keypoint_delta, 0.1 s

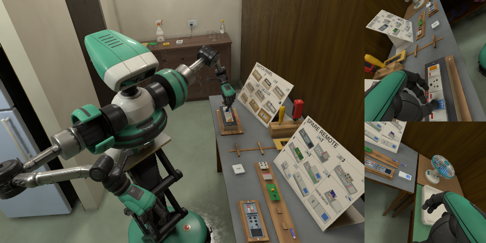R -173 676 491, 0 100 -1, 93 -1 -36, 66, tips 16 6 125, 23 87 126, 6 87 126, -10 40 66, -21 39 60. L 204 882 1451, 0 100 1, -36 -1 93, 16, tips 15 -37 124, 23 -80 125, 6 -56 125, -10 -40 66, -22 -39 60. Base. Camera 993, -6 56 83, 99 10 0

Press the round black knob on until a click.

R500500500496500502504500498t500500500i500500500m500500500r500500500l500500500 L500502500502501496499501504i500505500m500500500r500500500l501500499
